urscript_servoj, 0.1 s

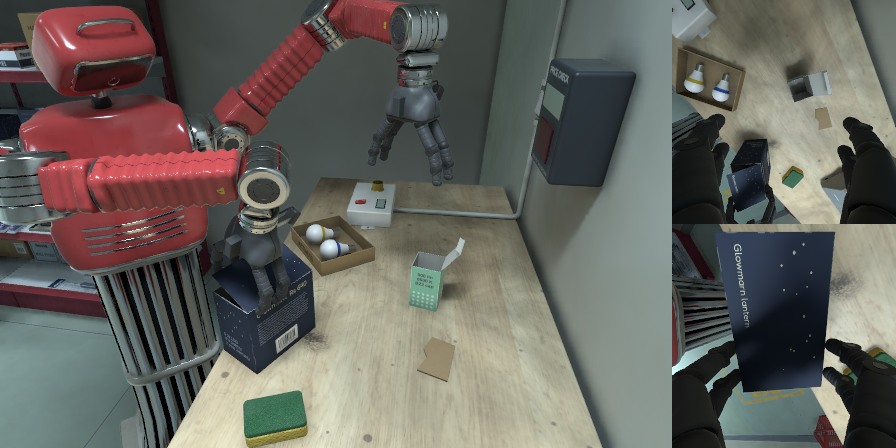R joints 105 -17 -95 49 118 -105 46, 446 148 164, -31 -12 -94, 88 34 -34, 97, tips 18 -58 147, 18 54 147, -18 55 146, -18 -57 146. L joints -10 134 11 87 -47 87 23, 449 481 314, 0 0 -100, 96 29 0, 126, tips 18 74 147, 18 -74 147, -18 -74 147, -18 74 147. Torso joints 441. Camera 1045 11 606, -77 41 -48, 48 88 -2
servoj([1.8342, -0.3016, -1.6643, 0.8498, 2.0665, -1.8298, 0.8034]) # right
rq_move(60) # right
set_thumb([0.018, -0.058, 0.147]) # right
set_index([0.018, 0.054, 0.147]) # right
set_middle([-0.018, 0.055, 0.146]) # right
set_ring([-0.018, -0.057, 0.146]) # right
servoj([-0.1750, 2.3463, 0.1967, 1.5190, -0.8139, 1.5206, 0.3928]) # left
rq_move(0) # left
set_thumb([0.018, 0.074, 0.147]) # left
set_index([0.018, -0.074, 0.147]) # left
set_middle([-0.018, -0.074, 0.147]) # left
set_ring([-0.018, 0.074, 0.147]) # left
set_torso([0.441])

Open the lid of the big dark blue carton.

servoj([1.8981, -0.1973, -1.6558, 1.1256, 2.0045, -1.6634, 0.9423]) # right
rq_move(55) # right
set_thumb([0.018, -0.060, 0.147]) # right
set_index([0.018, 0.056, 0.147]) # right
set_middle([-0.018, 0.056, 0.146]) # right
set_ring([-0.018, -0.059, 0.146]) # right
servoj([-0.1784, 2.3433, 0.1969, 1.5167, -0.8145, 1.5204, 0.5319]) # left
set_torso([0.443])
